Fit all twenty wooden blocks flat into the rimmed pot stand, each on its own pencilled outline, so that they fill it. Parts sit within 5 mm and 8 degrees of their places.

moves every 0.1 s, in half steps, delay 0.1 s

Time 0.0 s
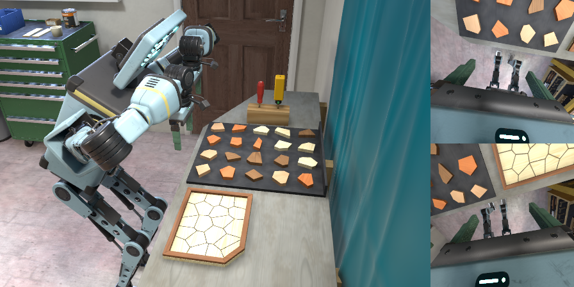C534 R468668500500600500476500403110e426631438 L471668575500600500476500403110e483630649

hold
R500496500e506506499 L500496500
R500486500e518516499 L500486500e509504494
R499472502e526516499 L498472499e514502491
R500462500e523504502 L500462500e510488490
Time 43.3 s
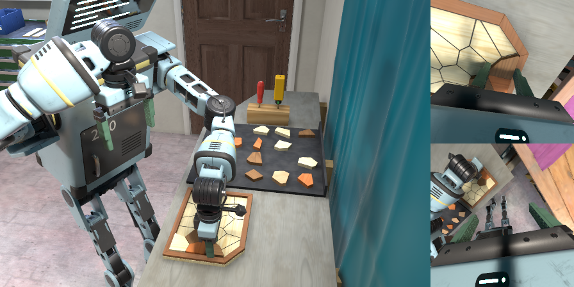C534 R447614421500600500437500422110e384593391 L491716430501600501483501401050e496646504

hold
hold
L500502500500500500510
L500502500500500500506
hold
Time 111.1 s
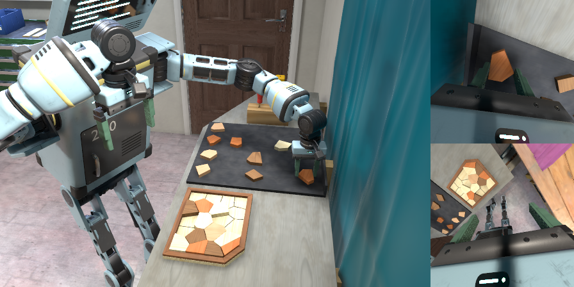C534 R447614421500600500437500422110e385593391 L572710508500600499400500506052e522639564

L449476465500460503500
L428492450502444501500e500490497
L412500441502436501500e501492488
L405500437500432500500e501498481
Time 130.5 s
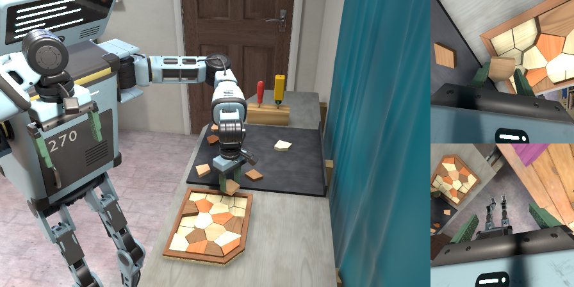C534 R420614406500600500436500423110e357593377 L506706485499600500433500426053e495633561

L526508417498442499500e501512414
L519512450498464499500
L511516478500482500500
L505516494
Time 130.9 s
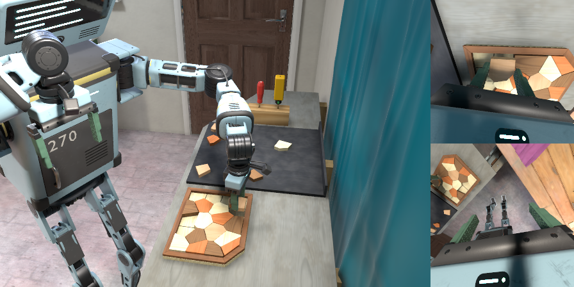C534 R420615406500600500436500423110e357593377 L511708469500600500465500406053e496635541

L501514498
L500508500
L500504500
hold
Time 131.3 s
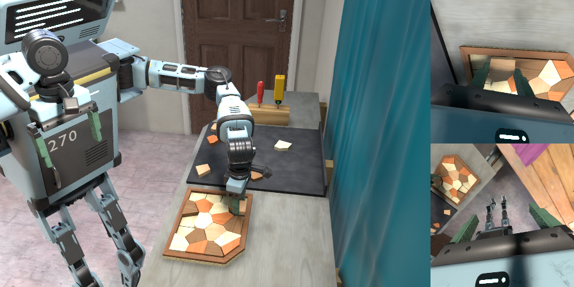C534 R420614406500600500436500423110e357593377 L511710468499600500466500406053e495636540

hold
hold
L498504503496500495500
L496506505496502492500
L496510505498502493500
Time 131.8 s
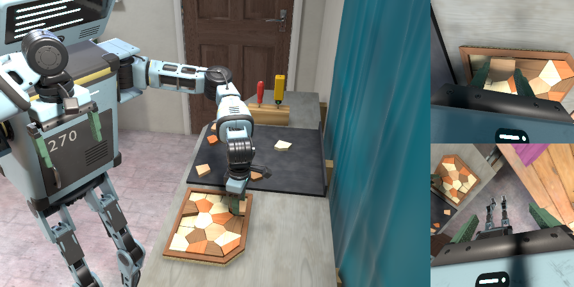C534 R420614406500600500436500423110e357593377 L511711468501600499466500406053e495636541

L497512500
L497510500
L498504503
L498506503
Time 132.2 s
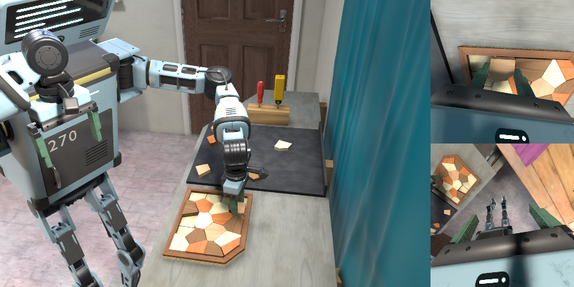C534 R420614406500600500436500423110e357593377 L510713469504600498466500406053e495637542

L500510500
L501508496
L500504493
hold
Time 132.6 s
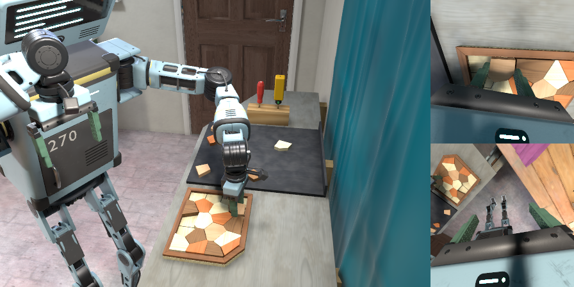C534 R420614406500600500436500423110e357593377 L510715469504600498465500406053e495638542

hold
hold
L500500500500500500510
L500500500502500501506
